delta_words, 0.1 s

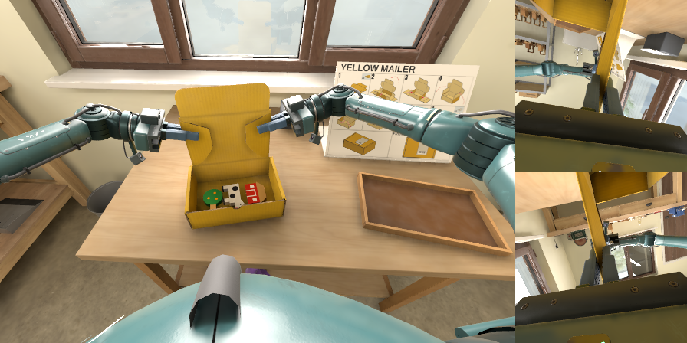R 10 310 458, -95 25 -17, 18 0 -98, 7. L -158 311 430, 96 25 15, -16 0 99, 8. Base. Head -8 46. Camera 1257, 0 72 69, 100 0 0

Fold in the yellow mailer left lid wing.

R left 1 down 1 away 1 cw 1 close 7 L right 2 tipaway 0 close 7 B500500500
